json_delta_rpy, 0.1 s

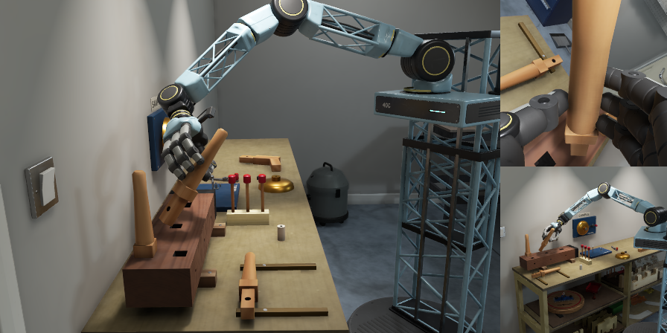R 930 63 1132, 16 86 -49, 80 18 58, 30, tips 0 -27 176, 30 22 177, 0 27 178, -30 26 178. Camera 1332 1042 1411, -47 -84 -25, -87 50 -2

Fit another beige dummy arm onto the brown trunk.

{"arm": {"position": {"x": 7.2, "y": -8.5, "z": 3.8}, "rotation": {"roll": 2.2, "pitch": 3.8, "yaw": -4.4}, "grip": 0.10}}
